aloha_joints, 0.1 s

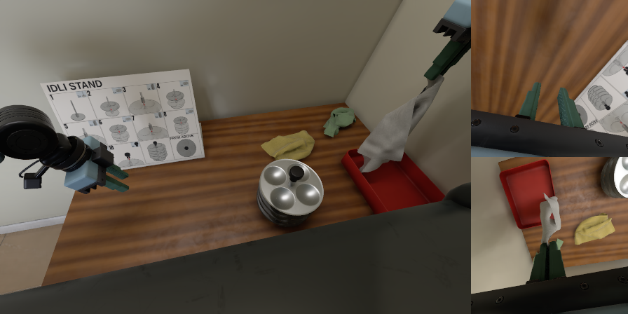R joints 130 72 -84 92 94 -115 20, 439 -497 358, 0 -5 -100, 0 100 -5, 2. L joints 107 59 -94 117 91 -70 -24, 441 226 144, 5 -26 -97, 99 16 1, 29. Torso joints 455. Base. Camera 156 -14 562, 58 -12 -80, -20 -98 0
[1.869, 1.031, -1.647, 2.037, 1.585, -1.225, -0.422, 0.26, 2.271, 1.265, -1.473, 1.603, 1.647, -2.004, 0.346, 0.02, 0.455, 0.000, 0.000, 0.000]

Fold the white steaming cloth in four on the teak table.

[1.869, 1.032, -1.647, 2.036, 1.585, -1.225, -0.423, 0.26, 2.276, 1.251, -1.461, 1.595, 1.657, -1.997, 0.358, 0.05, 0.455, 0.000, 0.000, 0.000]
